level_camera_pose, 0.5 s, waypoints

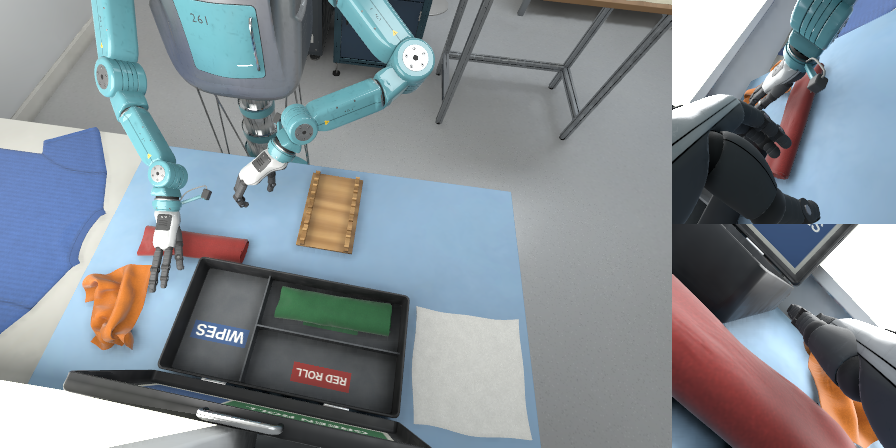R -380 837 320, -2 91 -41, -4 -41 -91, 29, tips 54 104 75, 27 144 96, 4 153 102. L -176 736 469, -11 99 -8, 80 14 59, 60, tips 15 -9 124, 22 -84 126, 4 -84 125. Base. Camera 1683, 3 89 46, 100 -3 0
R405709330498591459496459409029t500500500i500500500m500500500 L456684367489599492580514559060t500500500i500500500m500500500 B500500500

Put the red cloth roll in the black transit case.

R415691341500600500486500401030t501499499i500499501 Lm500499500
